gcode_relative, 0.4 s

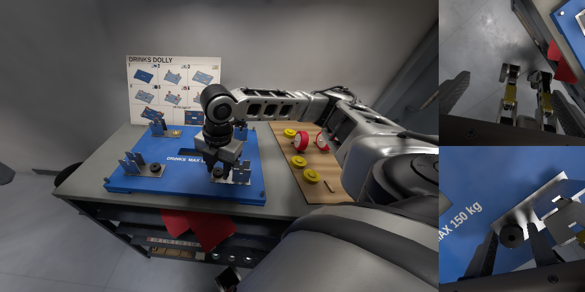R 333 -193 920, 0 0 -100, -90 -44 0, 42. L 359 179 1108, 0 0 -100, 0 -100 0, 110. Base. Head -34 42. Camera 109 -47 1257, 62 -42 -67, -56 -83 0

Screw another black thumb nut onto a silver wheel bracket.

T1 G91 G1 X-0.2 Y-0.1 Z38.7 A0.4 B0.6 C1.6 S41.6
